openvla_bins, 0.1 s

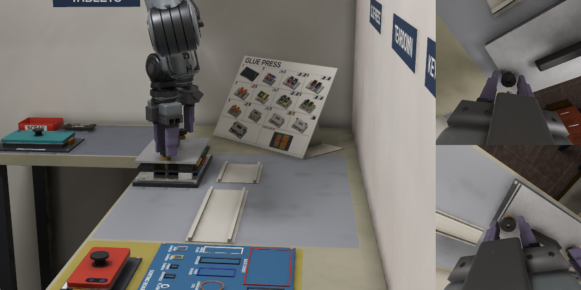R -129 10 1818, 2 97 25, -55 -20 81, 43. L -101 -44 2027, 0 97 25, -70 18 -69, 43. Base. Camera 556, -1 -97 -25

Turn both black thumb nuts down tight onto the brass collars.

128 128 128 128 88 117 116 128 128 127 128 88 117 116 128 128 128
